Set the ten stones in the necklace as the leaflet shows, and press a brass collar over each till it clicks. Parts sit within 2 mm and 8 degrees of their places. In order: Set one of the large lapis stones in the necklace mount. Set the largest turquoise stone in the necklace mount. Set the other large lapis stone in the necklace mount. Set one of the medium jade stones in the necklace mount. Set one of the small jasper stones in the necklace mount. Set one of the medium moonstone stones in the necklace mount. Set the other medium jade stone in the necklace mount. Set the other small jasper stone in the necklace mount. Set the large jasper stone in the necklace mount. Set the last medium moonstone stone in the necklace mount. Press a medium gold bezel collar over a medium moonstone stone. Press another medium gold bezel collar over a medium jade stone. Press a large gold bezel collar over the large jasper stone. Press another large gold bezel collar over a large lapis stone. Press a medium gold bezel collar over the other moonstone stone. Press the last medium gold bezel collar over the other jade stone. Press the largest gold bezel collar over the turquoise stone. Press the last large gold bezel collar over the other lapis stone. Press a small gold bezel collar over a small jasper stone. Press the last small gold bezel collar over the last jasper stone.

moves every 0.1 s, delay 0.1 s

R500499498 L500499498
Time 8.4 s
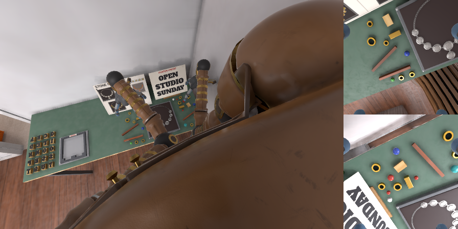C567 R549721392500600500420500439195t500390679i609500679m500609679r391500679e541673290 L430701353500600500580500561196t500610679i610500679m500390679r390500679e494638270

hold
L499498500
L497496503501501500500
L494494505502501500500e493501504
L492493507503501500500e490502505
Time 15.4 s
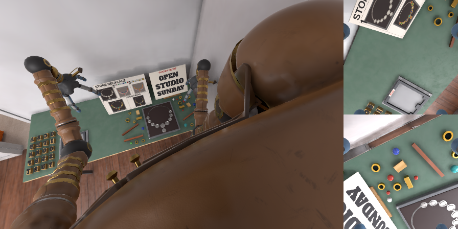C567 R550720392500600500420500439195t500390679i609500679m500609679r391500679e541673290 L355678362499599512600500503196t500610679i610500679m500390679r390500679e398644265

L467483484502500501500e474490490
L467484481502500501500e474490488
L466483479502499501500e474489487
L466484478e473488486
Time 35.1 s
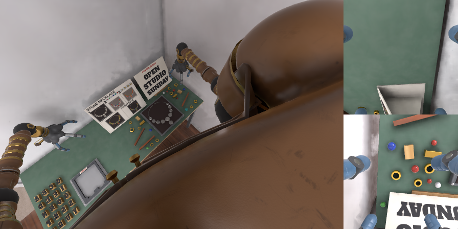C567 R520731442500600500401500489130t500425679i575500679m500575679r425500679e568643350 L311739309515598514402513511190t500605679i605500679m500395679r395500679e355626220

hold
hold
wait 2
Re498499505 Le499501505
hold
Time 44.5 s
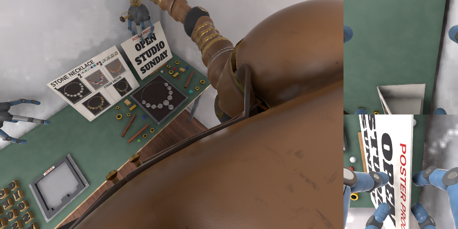C567 R453648460500600500502500600059t500461679i539500679m500539679r461500679e529585387 L311662309515598514401513511190t500605679i605500679m500395679r395500679e338595201

Rt500502500i498500500m500498500r502500500
Rt500502499i497500499m500497499r503500499
R501499499t500504499i494500498m500494498r506500498
Rt500503500i496500500m500496500r504500500
Rt500503501
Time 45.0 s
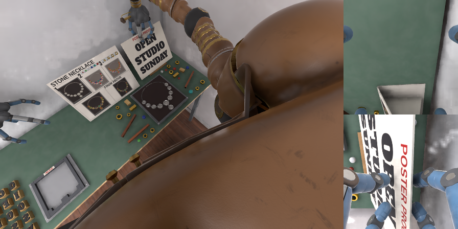C567 R453649460500600500502500600051t500464678i535500678m500535678r465500678e529586387 L311662309515598514401513511190t500605679i605500679m500395679r395500679e338595201

Rt500502501i498500501m500498501r502500501
Rt500504501i497500501m500497501r503500501
Rt500505500i496500500m500496500r504500500
Rt500505500i495500500m500495500r505500500
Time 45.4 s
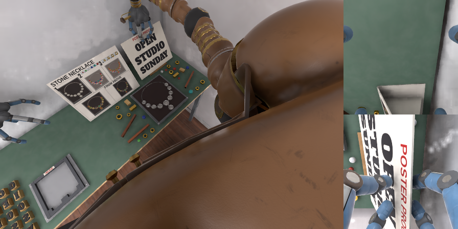C567 R453649460500600500501500600043t500469679i531500679m500531679r469500679e529586387 L311662309515598514401513511190t500605679i605500679m500395679r395500679e338595201

Rt500505500i495500500m500495500r505500500
Rt500505500i495500500m500495500r505500500
Rt500505500i495500500m500495500r505500500
Rt500505500i495500500m500495500r505500500
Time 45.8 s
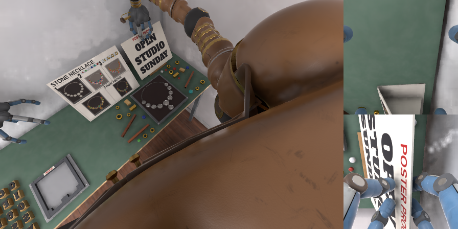C567 R453649460500600500501500600030t500476679i525500679m500525679r475500679e529586387 L311662309515598514401513511190t500605679i605500679m500395679r395500679e338595201

Rt500505500i495500500m500495500r505500500
Rt500503500i495500500m500495500r501500500
Rt500499500i495500500m500495500r499500500
Ri494500500m500494500
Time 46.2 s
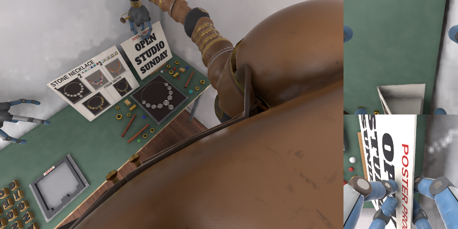C567 R453649460500600500501500600021t500480679i520500679m500520679r478500679e529586387 L311662309515598514401513511190t500605679i605500679m500395679r395500679e338595201

Ri494500500m500494500
Ri494500500m500494500
Ri494500500m500494500
Ri494500499m500494499
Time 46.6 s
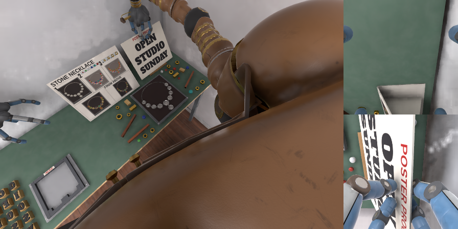C567 R453649460500600500501500600016t500478679i513500680m500513680r477500679e529586387 L311662309515598514401513511190t500605679i605500679m500395679r395500679e338595201

Ri493500499m500498499
Rt500504498i494500496m500493496r506501497
Rt500508496i489500493m500488493r512501494
Rt500510495i486500490m501485491r516501492
Rr513501493
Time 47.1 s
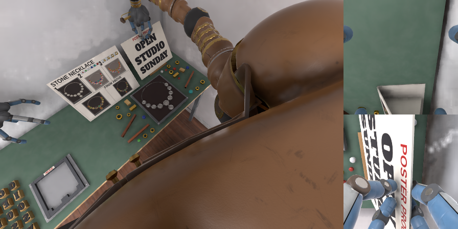C567 R453649459501600500501500600013t500479679i511500679m500511679r478499678e529586387 L311662309515598514402513511190t500605679i605500679m500395679r395500679e338595201

Rr510503495
Rr508504496
Rm500485491r507505497
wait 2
R502498499t500511494i480500487m500480487r512506494
R503497497t500512493i478500486m500478486r513506493
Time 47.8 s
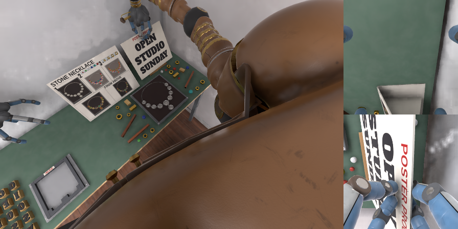C567 R453649459501600499501501600011t500481678i511500679m500511679r482497677e528585387 L311662309515598514401513511190t500605679i605500679m500395679r395500679e338595201

R504496496502501502500e506499502
R504496496r513507493
R504496496
R504496496
